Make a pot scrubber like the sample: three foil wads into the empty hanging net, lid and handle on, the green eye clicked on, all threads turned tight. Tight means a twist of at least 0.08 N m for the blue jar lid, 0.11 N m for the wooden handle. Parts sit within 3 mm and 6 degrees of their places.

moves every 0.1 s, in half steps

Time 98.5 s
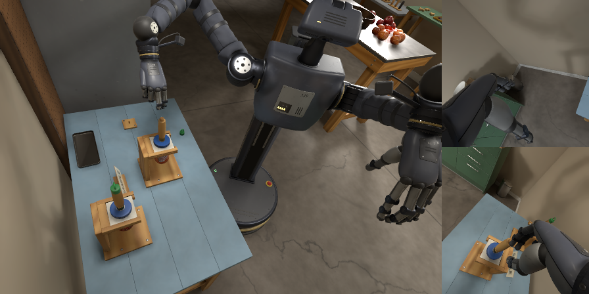C549 R475643411502600499535498406019t515530624i524564625m506564625r490540566l479539560e492590506 L600593313500600500516500599096t515512623i521394624m504394625r487393622l472396602e667588365

R501556574500452500500t500501500i500498500m500498500r500499500l499500500
R513574574500464502500t501507498i499496499m500496499r500500499l500500499
R523586574502474502500t501515495i499491498m500492497r500500497l500500498
R528592569502484500500t500502500i500499500m500499500r500501500l501500500e531524537
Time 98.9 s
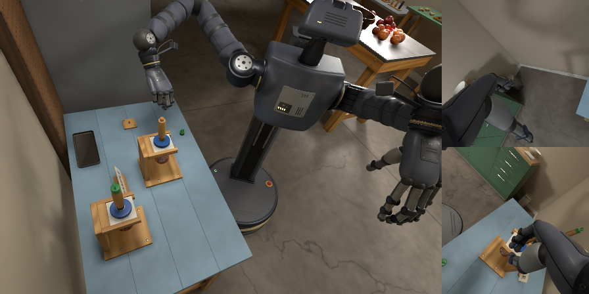C549 R478661430502600499561498421001t516541621i523557624m506557623r490540564l479539558e495599514 L600593313500600500516500599096t515512623i521394624m504394625r487393622l472396602e666588365

R529596566t499494502i501503501m500504501r500500501e533524536
R532598560e535510530
R536598559502502502500l500500501e536498524
R539598555502506502500e530506521
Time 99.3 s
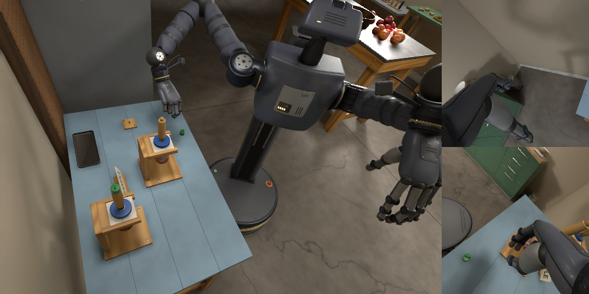C549 R485684443501600499561499421015t515532624i524562625m506562625r490540566l479539560e502602521 L600593313500600500516500599096t515512623i521394624m504394625r487393622l472396602e666588365

R538598551502508502500e523510517
R537600549502510502500e504492499
R535598544502512500500e481480482
R529584535502510500500e470486477
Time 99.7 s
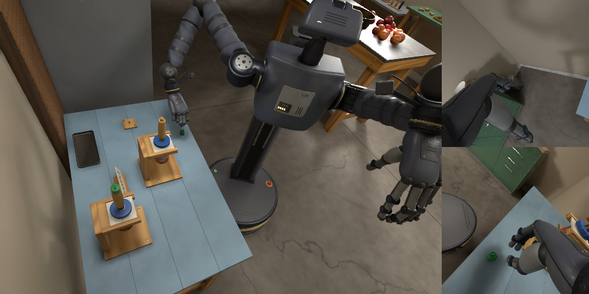C549 R492703452500600499556499417015t515532624i524562625m506563625r490540566l479539560e503602521 L600593313500600500516500599096t515512623i521394624m504394625r487393622l472396602e666588365

R519566525500508500500e468500479
R510536512500504500500
hold
hold
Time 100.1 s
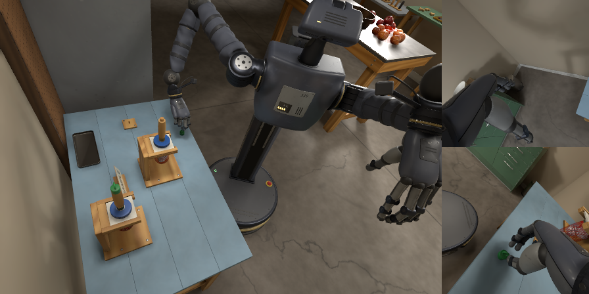C549 R495712456500600500553500415015t515532624i524562625m506563625r490540566l479539560e498602519 L600593313500600500516500599096t515512623i521394624m504394625r487393622l472396602e667588365

hold
hold
hold
R500516498500502500500
R502532498
